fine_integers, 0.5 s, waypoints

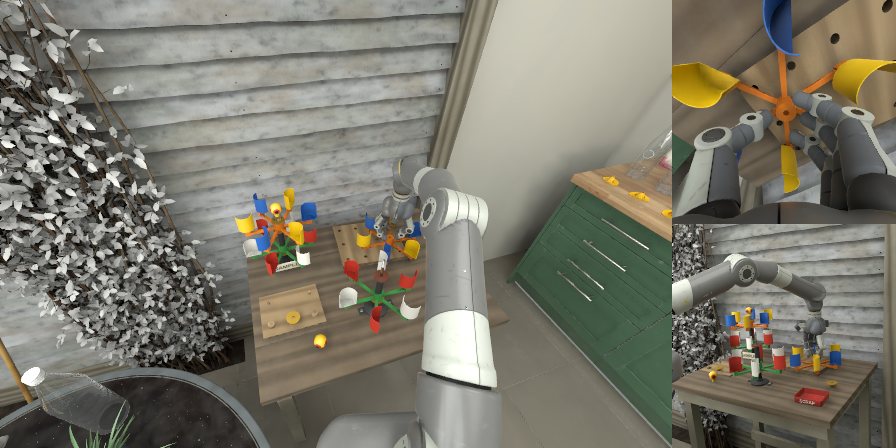R 792 -95 80, 2 4 -100, 41 91 4, 36, tips 0 -27 175, 30 19 175, 0 32 179, -30 19 175. Base. Camera 23 153 841, 74 -3 -68, -4 -100 0
79235,-9461,8019,6563,30617,600,3636,0,-2734,17507,3034,1888,17536,0,3232,17890,-3034,1884,17536,0,0,0

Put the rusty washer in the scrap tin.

79201,-9409,14410,6548,30707,45,4461,0,-3489,17530,3034,3188,17736,0,3358,17811,-3034,3184,17736,-3,0,0
